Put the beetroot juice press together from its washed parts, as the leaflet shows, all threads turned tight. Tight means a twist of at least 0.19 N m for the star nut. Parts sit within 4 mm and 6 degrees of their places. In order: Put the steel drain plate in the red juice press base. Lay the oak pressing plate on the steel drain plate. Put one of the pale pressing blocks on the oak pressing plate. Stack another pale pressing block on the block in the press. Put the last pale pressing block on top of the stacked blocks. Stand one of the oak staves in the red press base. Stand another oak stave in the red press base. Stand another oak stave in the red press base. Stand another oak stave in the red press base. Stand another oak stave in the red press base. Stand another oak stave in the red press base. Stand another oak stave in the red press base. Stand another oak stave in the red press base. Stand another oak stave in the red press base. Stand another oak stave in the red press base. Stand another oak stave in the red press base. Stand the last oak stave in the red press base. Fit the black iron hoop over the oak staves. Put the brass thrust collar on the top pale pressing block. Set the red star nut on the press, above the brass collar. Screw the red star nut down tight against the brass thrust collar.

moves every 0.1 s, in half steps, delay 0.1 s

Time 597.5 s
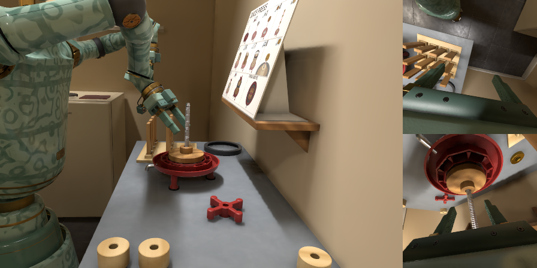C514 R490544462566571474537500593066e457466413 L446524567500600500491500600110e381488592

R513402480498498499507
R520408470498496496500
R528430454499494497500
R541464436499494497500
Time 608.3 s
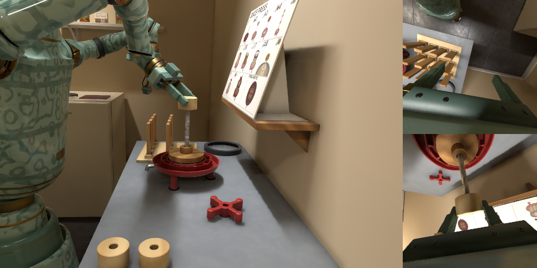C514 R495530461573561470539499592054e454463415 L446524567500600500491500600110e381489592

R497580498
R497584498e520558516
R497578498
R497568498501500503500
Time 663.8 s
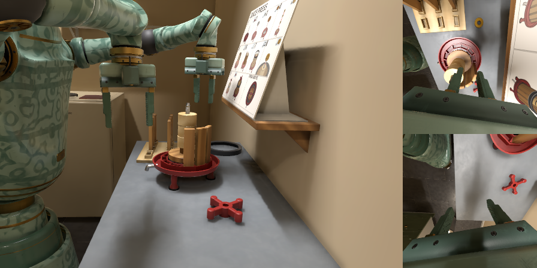C514 R463535403504599488592500538076e442481340 L502531476501600500597499477032e452485532

L474542596501484503500e475516591
L473542595501484503500e467514589
L473542595500484500500
L473542595500484500500
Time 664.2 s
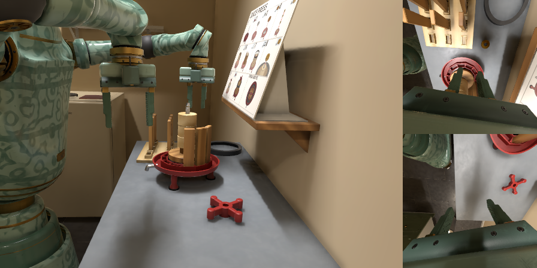C514 R463535403504599488592500538076e442480340 L497539497501600500599499489032e445488552

L476540590499484502500
L477536581501486503500
L482526563502490501500
L488516540500494500500
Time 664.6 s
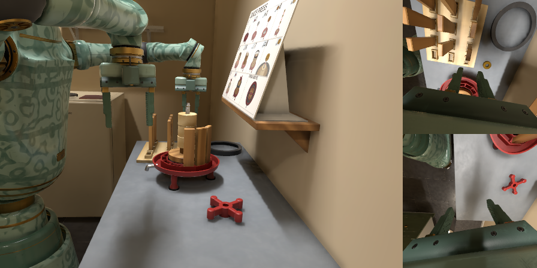C514 R463535403504599488592500538076e442480340 L491548516500600499600500501032e436493565

L494508520500496500500
hold
hold
hold
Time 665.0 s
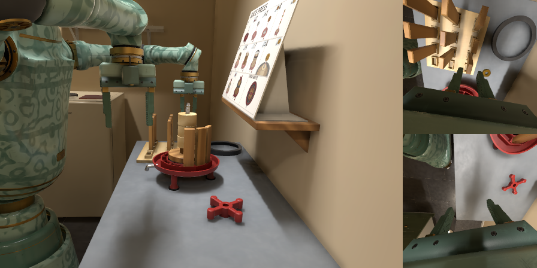C514 R463535403504599488592500538076e442480340 L490550520500600499600500503032e435494567

L497508501
L497518501502500501500
L498526499
L500530500
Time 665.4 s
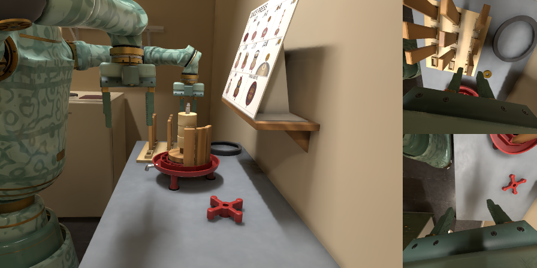C514 R463535403504599488592500538076e442480340 L490553520500600500600500503032e435496567

L498528499
L498520499
L498510499
hold
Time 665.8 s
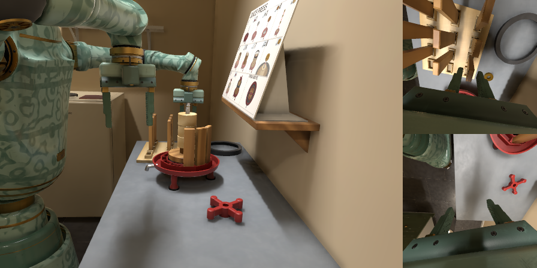C514 R463535403504599488592500538076e442480340 L490558520500600500600500503032e435499566

hold
L499498502500500500468
hold
hold
hold
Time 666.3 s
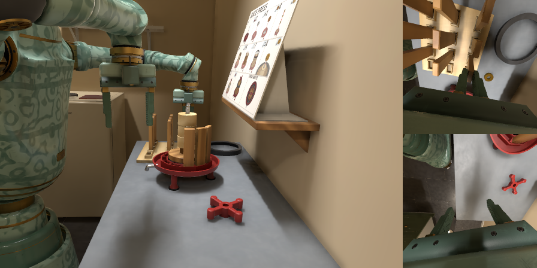C514 R463535403504599488592500538076e442480340 L490558520500600500600500503011e435499567

L498496499
L498486499
L501474498
L503466488
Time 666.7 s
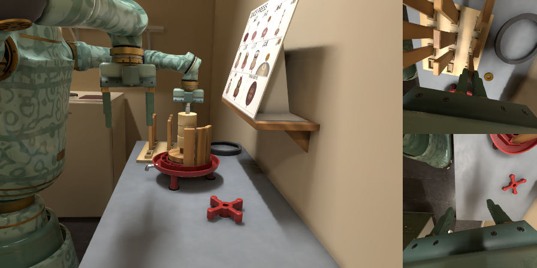C514 R463535403504599488592500538076e442480340 L490556520500600500600500503011e435497566

L509460472
L519458450500496500500
L527456431
L530456419500496500500
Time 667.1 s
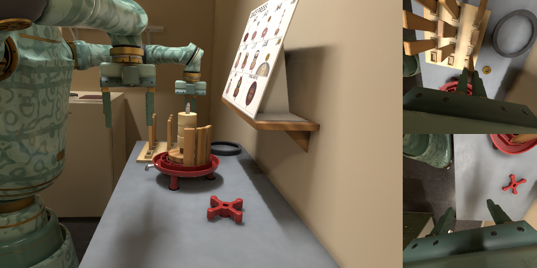C514 R463535403504599488592500538076e442480340 L492549513500600500600500504011e439493562

L530456416501494498500
L531460415501494498500
L533466411500494500500
L534478410498494499500
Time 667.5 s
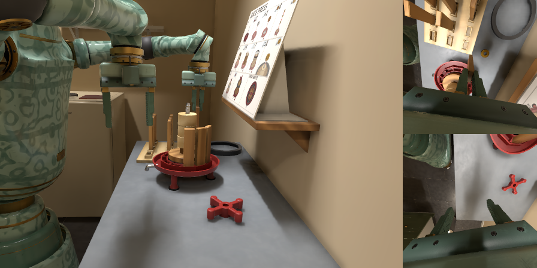C514 R463535403504599488592500538076e442480340 L501538493499600501600501509011e450486539

L534494410498494499500
L530512416
L523526426499496497500
L511528447
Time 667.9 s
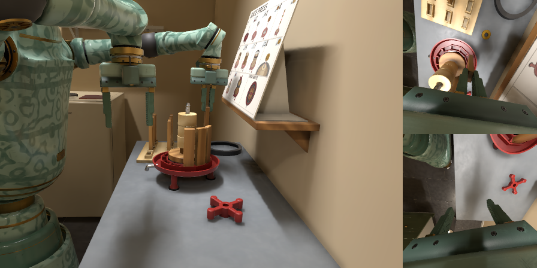C514 R463535403504599488592500538076e442480340 L508539474499600501599501512011e454488519

L501520469
L499510487
hold
hold
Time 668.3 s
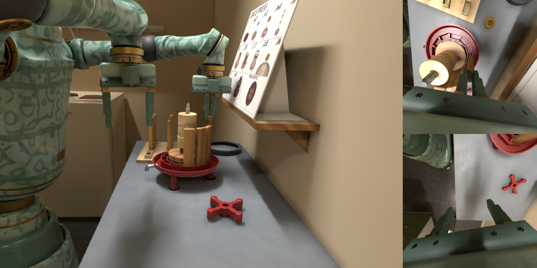C514 R463535403504599488592500538076e442480340 L509542467500600500599500514011e455489515

hold
L498498499
L497500493
L497502491
L497506493
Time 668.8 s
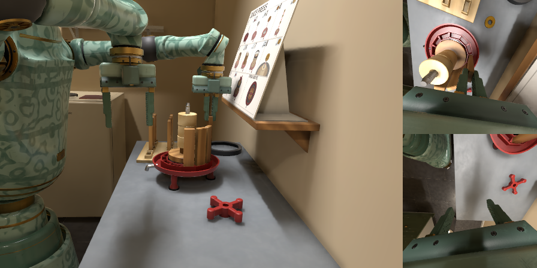C514 R463535403504599488592500538076e442480340 L509542466500600500599500513011e455490514

L499508497
L498510499
L498510499
L500510500
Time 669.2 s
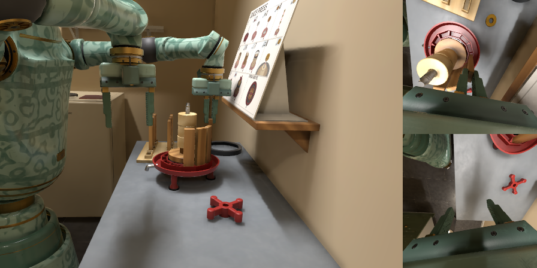C514 R463535403504599488592500538076e442480340 L509545466500600500599500513011e455491514

L500510500
L497510501
L497508501
L499508502
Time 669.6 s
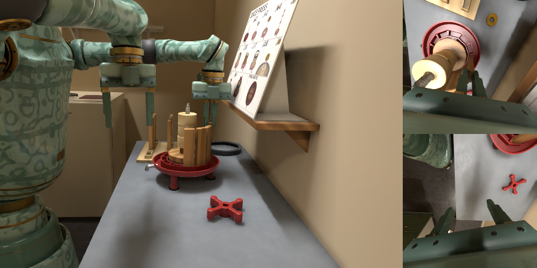C514 R463535403504599488592500538076e442480340 L509547466500600500599500513011e455492514

L500510500
L498510499
L500498500
L500498500
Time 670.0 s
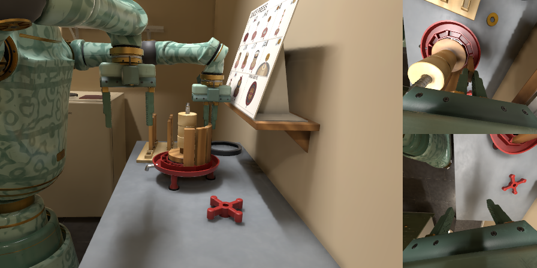C514 R463535403504599488592500538076e442480340 L509548466500600501599500514011e455493514

hold
hold
hold
hold
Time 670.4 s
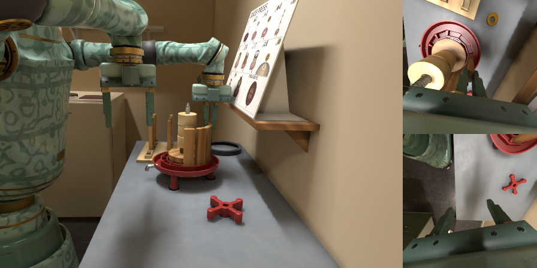C514 R463535403504599488592500538076e442480340 L509548466500600500599500513011e455493514

L497500501500500500521
hold
hold
hold
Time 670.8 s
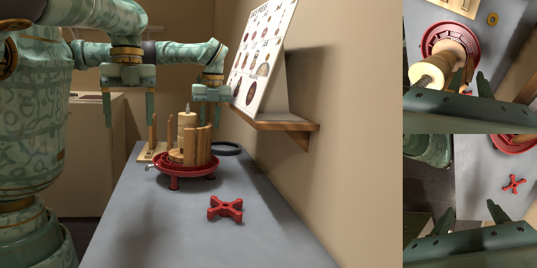C514 R463535403504599488592500538076e442480340 L509549466500600500599500513032e455493514

hold
L500490500
L500476500
L497464505
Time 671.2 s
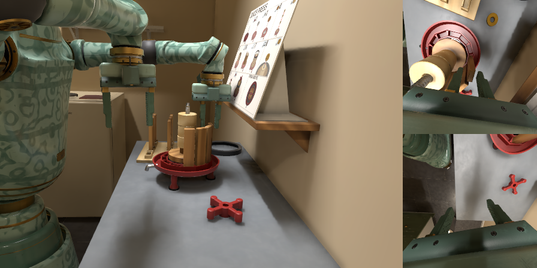C514 R463535403504599488592500538076e442480340 L509546466500600500599500513032e455492514

L496454514
L491458535500502500500
L483468561500504500500
L473480580500504500500
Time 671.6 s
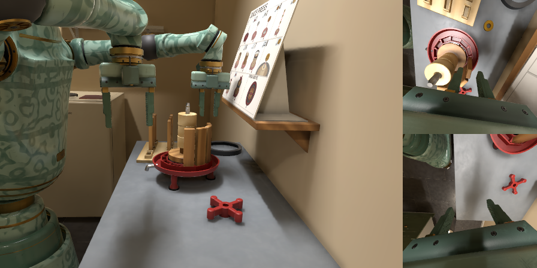C514 R463535403504599488592500538076e442480340 L507538474500600500599500512032e454487523

L463490588500504500500
L451500587501504503500
L444512583501504503500
L440522578502504501500
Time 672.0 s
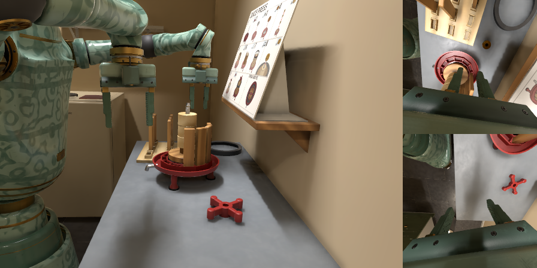C514 R463535403504599488592500538076e442480340 L497538492501600500600499509032e448487545

L435528575501504503500
L435532572499504502500
L434534569499506502500
L437532566
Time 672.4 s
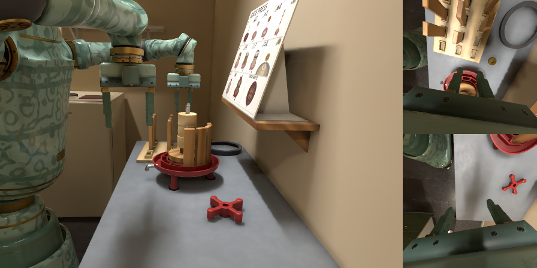C514 R463535403504599488592500538076e442480340 L483545508501600500600499505032e437491564

L442530562502504501500
L455524549
L470514530
L483508515501502503500
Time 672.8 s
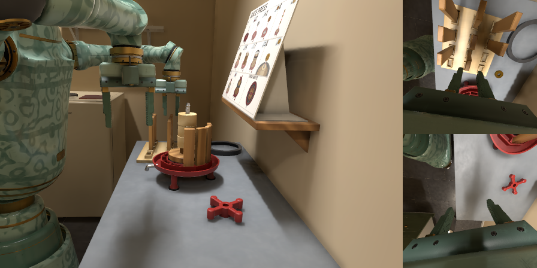C514 R463535403504599488592500538076e442480340 L473550519501600500600499503032e427495574

hold
hold
hold
L500508500500498500500
L502516501
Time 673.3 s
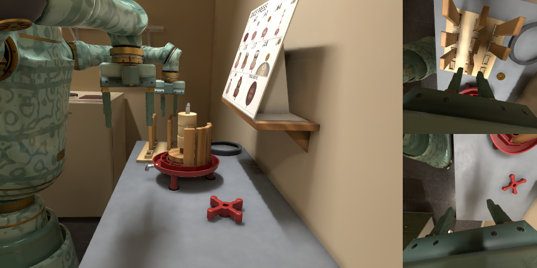C514 R463535403504599488592500538076e442480340 L472551519500600500600500503032e426495575

L502526501
L500532500
L498528499
L498518499
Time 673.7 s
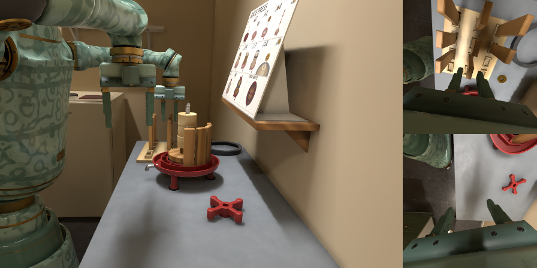C514 R463535403504599488592500538076e442480340 L473556519500600500600500503032e427498575

L500510500
L500502500
hold
L498498499500500500468
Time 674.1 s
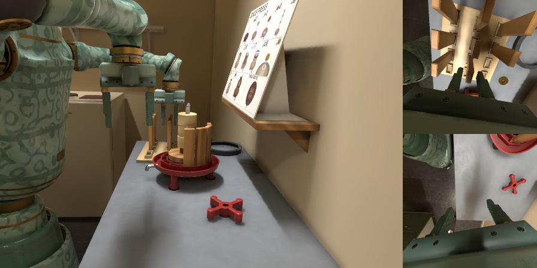C514 R463535403504599488592500538076e442480340 L473559519500600500600500503032e427500575

hold
hold
hold
L499496502
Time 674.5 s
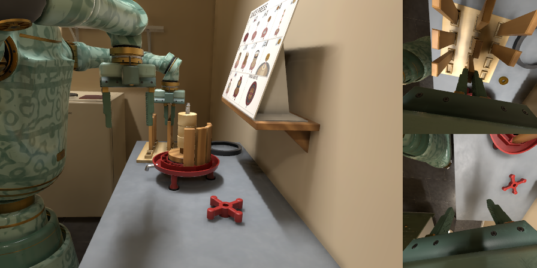C514 R463535403504599488592500538076e442480340 L473559519500600500600500503011e427499575

L499486502
L501474498501498498500
L508464491500494500500
L521462480500490500500
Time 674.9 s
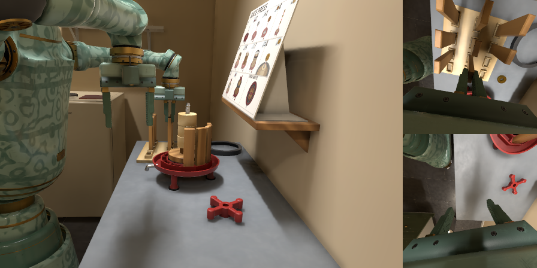C514 R463535403504599488592500538076e442480340 L473554519500600500600500506011e428497574

L539460464500482500500
L553456449500476500500
L562454443500472500500
L565456440500468500500
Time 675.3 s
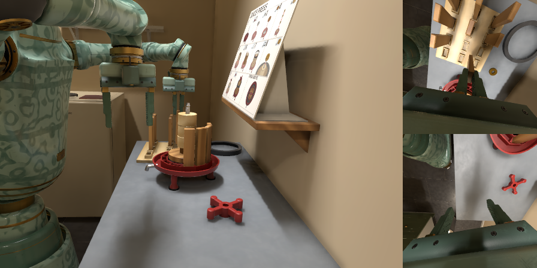C514 R463535403504599488592500538076e442480340 L485544509499600501597501523011e438490563

L565458435499468497500
L561464430499468497500
L554480423498466499500
L547496416499466497500
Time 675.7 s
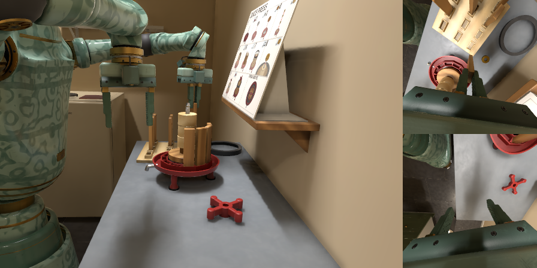C514 R463535403504599488592500538076e442480340 L498537493499600500588501547011e448484544

L532514416499472497500
L520528424499478497500
L514528447500486500500
L510518468
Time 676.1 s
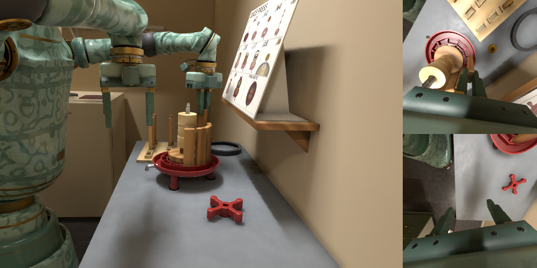C514 R463535403504599488592500538076e442480340 L504541478500600501580500560011e452485531

L504510486
hold
hold
hold
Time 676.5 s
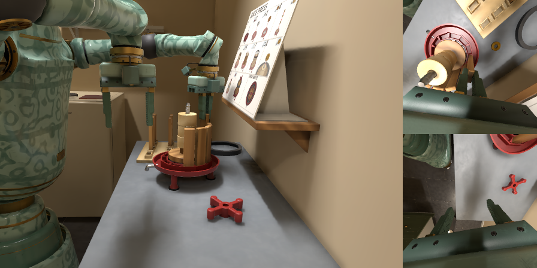C514 R463535403504599488592500538076e442480340 L505543476499600500579500561011e454487526

hold
L499500497
L501502491
L501504491
L499506497
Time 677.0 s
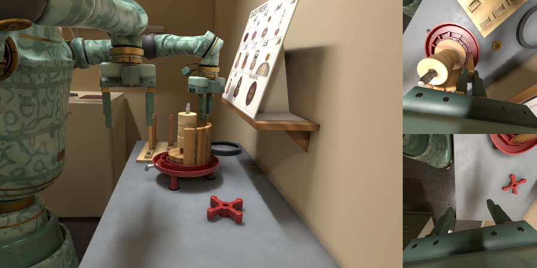C514 R463535403504599488592500538076e442480340 L506544474499600500579500561011e454487524

L500510500
L500510500
L498510499
L497510501
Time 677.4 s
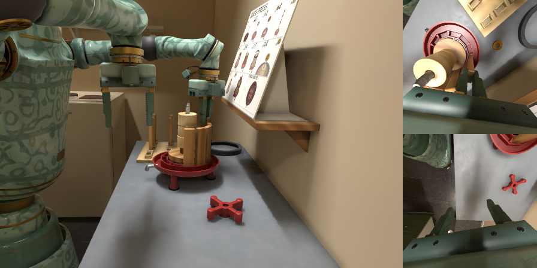C514 R463535403504599488592500538076e442480340 L506546474499600500579500561011e454489524

L499510502
L499510502
L498510499
L498508499
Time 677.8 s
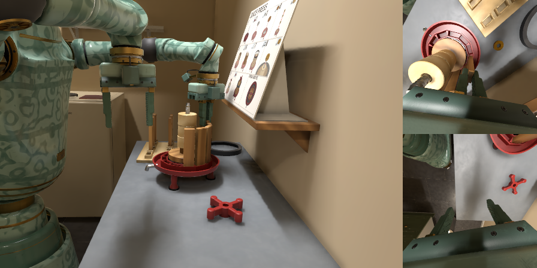C514 R463535403504599488592500538076e442480340 L505549474500600500579500561011e454490525

L500508500
L499508502e499498502
L500500500
hold
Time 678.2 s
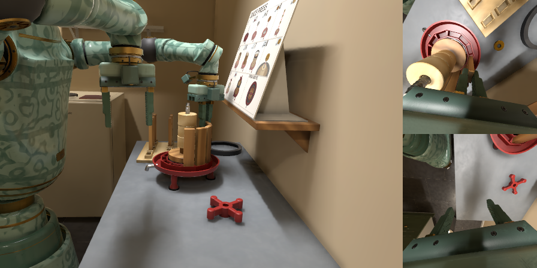C514 R463535403504599488592500538076e442480340 L505549474500600500579500561011e454490524

hold
hold
hold
hold
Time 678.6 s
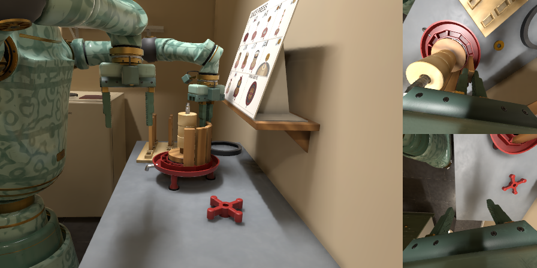C514 R463535403504599488592500538076e442480340 L506549474499600500579500561011e454490524

L499500502500500500521
hold
hold
hold
hold
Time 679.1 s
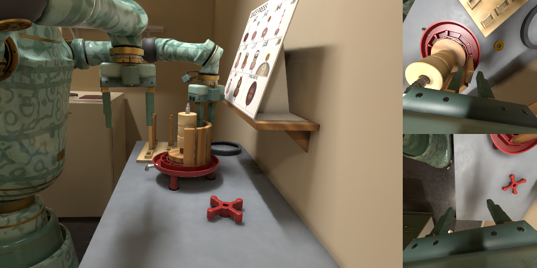C514 R463535403504599488592500538076e442480340 L506549474499600500579500561032e454490524

L498488499
L498476499
L498462506
L497450515500502500500
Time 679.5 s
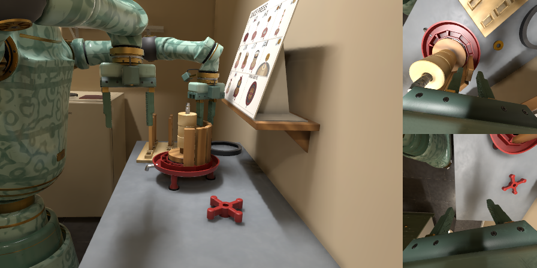C514 R463535403504599488592500538076e442480340 L505546474499600500579500561032e454487525

L494442537500508500500
L490444561500514500500
L480450576500518500500
L467458581500520500500
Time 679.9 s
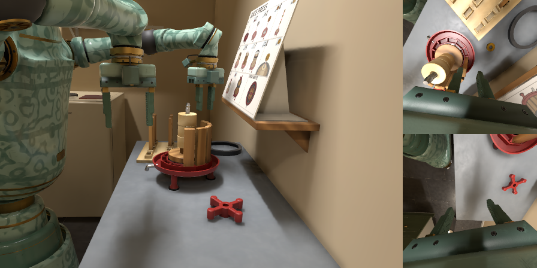C514 R463535403504599488592500538076e442480340 L504535482500600500582500557032e452482531

L452476579500522500500
L438496571500524500500
L425518561502526501500
L421534550502526501500
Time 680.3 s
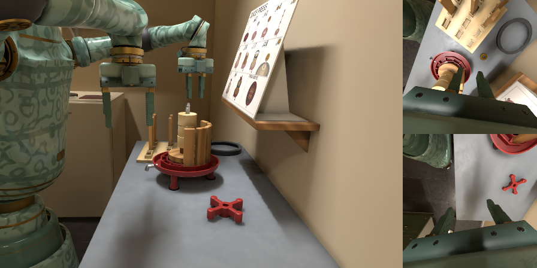C514 R463535403504599488592500538076e442480340 L494530499501600500591499542032e444480551

L419542542501524503500
L418544539501522503500
L417546538499522502500
L417548538499524502500
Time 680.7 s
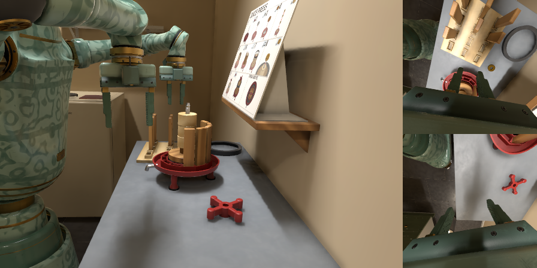C514 R463535403504599488592500538076e442480340 L475540510501600500597499523032e431488570

L421546536502522501500
L427542533502520501500
L442532526501516503500
L463520516499510502500
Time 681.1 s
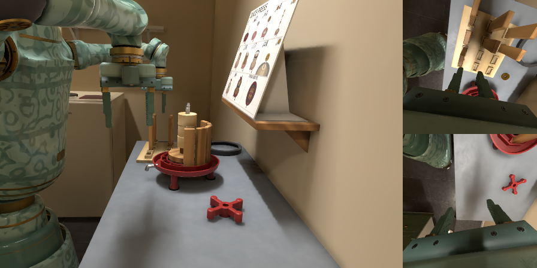C514 R463535403504599488592500538076e442480340 L458549517501600500600499507032e420494580

L480510508
L493504503502502501500
hold
hold
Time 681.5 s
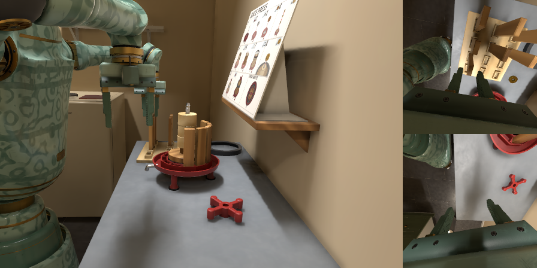C514 R463535403504599488592500538076e442480340 L455551519501600500600499503032e418495581

L498506499
L498516499
L500526500
L500530500
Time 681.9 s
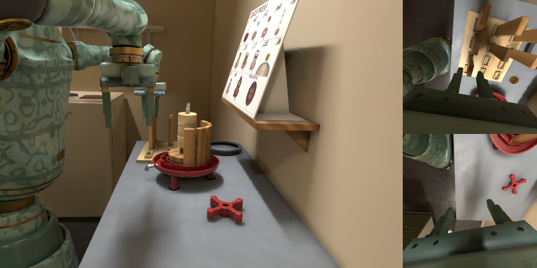C514 R463535403504599488592500538076e442480340 L455554519500600500600500503032e418497581

L498526499
L498518499
L500510500
hold
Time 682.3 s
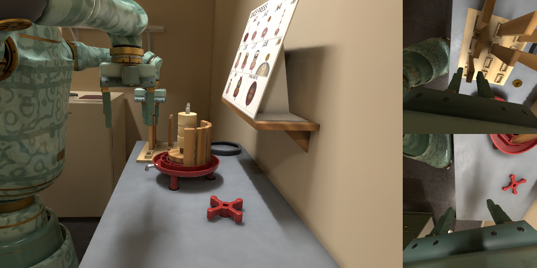C514 R463535403504599488592500538076e442480340 L455559519500600500600500503032e418499581

hold
L498498499500500500468
hold
hold
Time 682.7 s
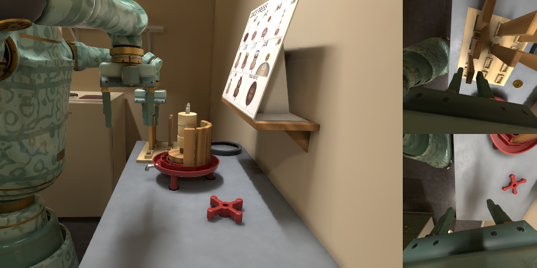C514 R463535403504599488592500538076e442480340 L455559519500600500600500503011e418499581

hold
L500496500
L500486500
L500472500500498500500
